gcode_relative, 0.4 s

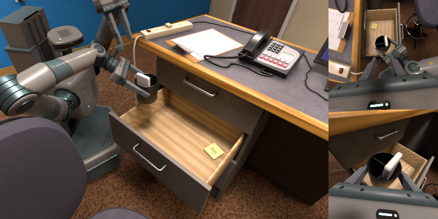R 501 -170 307, 81 8 -59, 9 -100 0, 102. L 399 -116 502, 35 -18 -92, -45 -89 0, 50. Camera 646 -923 908, -6 72 -69, 99 12 5

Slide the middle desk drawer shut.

T1 G91 G1 X59.2 Y-33.2 Z-46.8 A0.0 B0.0 C-3.4 S98.4
